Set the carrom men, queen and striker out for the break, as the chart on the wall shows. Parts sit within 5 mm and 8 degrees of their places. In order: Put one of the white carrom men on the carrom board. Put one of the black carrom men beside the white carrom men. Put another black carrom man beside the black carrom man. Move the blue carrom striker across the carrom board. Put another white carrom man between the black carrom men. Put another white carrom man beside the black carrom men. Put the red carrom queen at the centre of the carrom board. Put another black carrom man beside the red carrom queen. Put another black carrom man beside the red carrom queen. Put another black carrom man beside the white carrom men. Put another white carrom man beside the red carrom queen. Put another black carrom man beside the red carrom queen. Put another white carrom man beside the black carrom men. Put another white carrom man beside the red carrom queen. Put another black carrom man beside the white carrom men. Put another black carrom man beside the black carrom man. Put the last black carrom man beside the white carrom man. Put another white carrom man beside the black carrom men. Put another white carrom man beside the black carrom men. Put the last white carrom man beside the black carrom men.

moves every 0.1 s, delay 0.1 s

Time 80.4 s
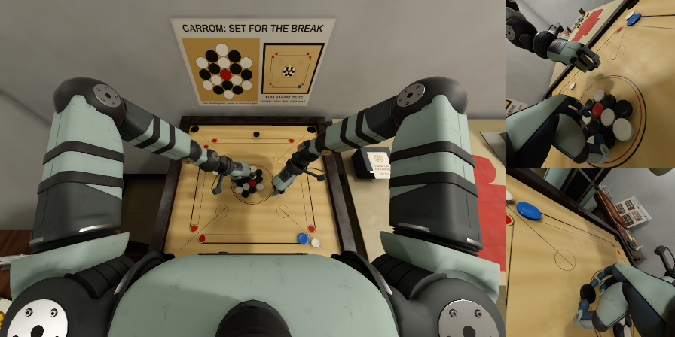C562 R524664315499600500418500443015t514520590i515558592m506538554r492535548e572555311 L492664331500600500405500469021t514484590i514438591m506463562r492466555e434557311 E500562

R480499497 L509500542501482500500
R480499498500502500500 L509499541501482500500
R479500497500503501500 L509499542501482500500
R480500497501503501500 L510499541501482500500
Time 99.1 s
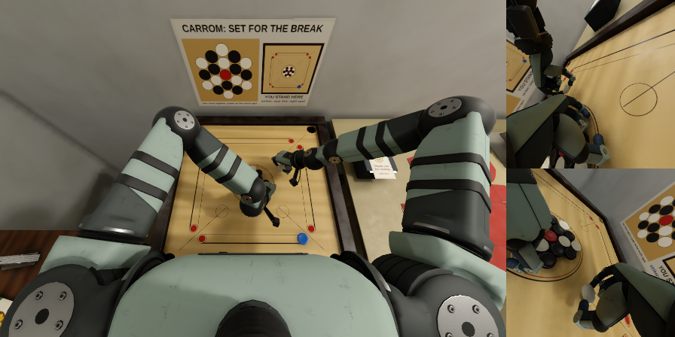C562 R526664340499600501430499572015t514520591i514558591m506538554r492535549e586561307 L513668310499600501450501413021t514484590i514438591m506463562r492466555e460571313 E500562

R489500495500507500500 L470489501
R488499495500507500500 L461491502
R488499495500507499500 L454495503e452487501
R488499495501506499500 L451497503e443490497
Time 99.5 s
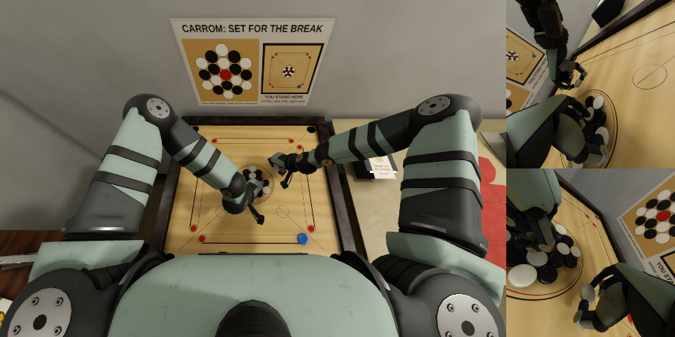C562 R522664338499600501438499579015t514520590i514558591m506538554r492535548e582561309 L498664311499600501450501413021t514484590i514438591m506463562r492466555e445565314 E500562

R489500495501506500500e492505504 L450496502499499500500e440489491
R490500495500507500500e492506504 L450493502e437488484
R491502495500506500500 L450491502
R491505496500505500500 L450490503
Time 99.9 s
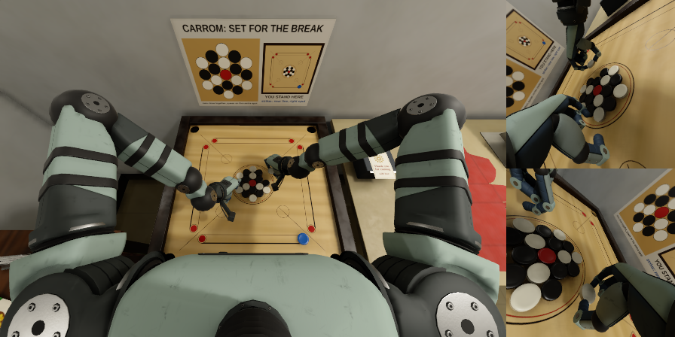C562 R517664336499600501446499584015t514520590i514558591m506538554r492535548e579563310 L476662312499600500451500413021t514484590i514438591m506463562r492466555e418560307 E500562

R493507497500504500500 L450491503
R496507498 L450491503
R499505498500501500500 L451491503
L452491503
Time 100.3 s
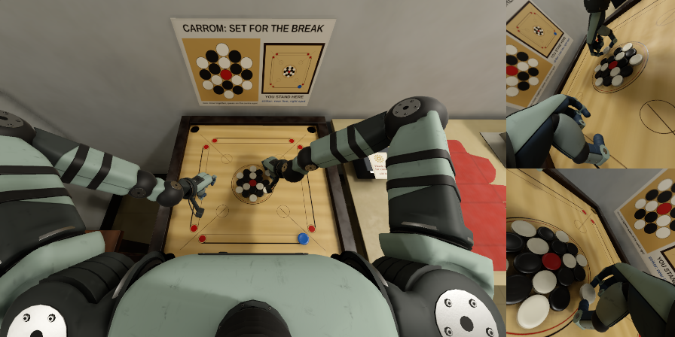C562 R516667335499600501450499586015t514520590i514558591m506538554r492535548e576565312 L454658314500600500451500413021t514484590i514438591m506463562r492466555e395555289 E500562

L457492502
L463493502
L472495501
L481496501e491498482
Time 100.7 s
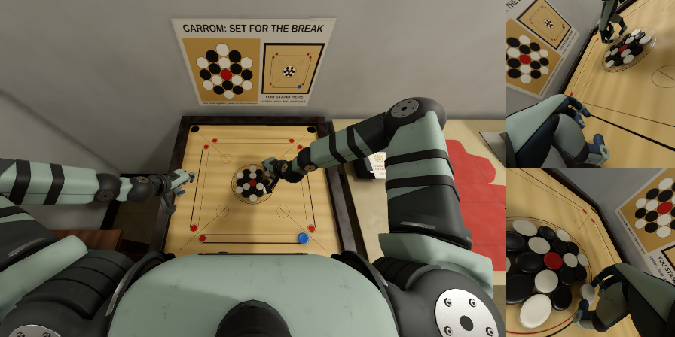C562 R516667336499600501450499586015t514520591i514558591m506538554r492535548e576566312 L438655315500600500450500413021t514484590i514438591m506463562r492466555e385552274 E500562

L491497500e495501490
Le499500498
L501499499
hold
